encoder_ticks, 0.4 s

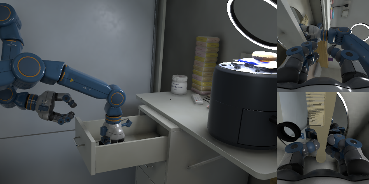R joints -22 83 -48 44 34 66 72, 640 -70 30, -1 6 -100, 23 -97 -6, 13, tips 0 -18 108, 16 18 110, -15 17 109. L joints -5 48 16 138 7 -79 148, 492 -18 186, 93 -30 -21, 20 -7 98, 20, tips 0 22 116, 15 -21 117, -15 -20 117. Torso joints 15. Camera 314 -992 516, 41 88 -25, 91 -41 5
1798,2994,1505,2546,2437,2802,2871,13,0,-18,108,16,18,110,-15,17,109,1991,2595,2236,3621,2131,1151,3730,20,0,22,116,15,-21,117,-15,-20,117,15

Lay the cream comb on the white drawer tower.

1769,2929,1501,2570,2414,2848,2856,0,0,-11,103,16,12,106,-15,12,107,1991,2595,2236,3621,2131,1151,3730,20,0,23,115,15,-21,117,-15,-20,117,15
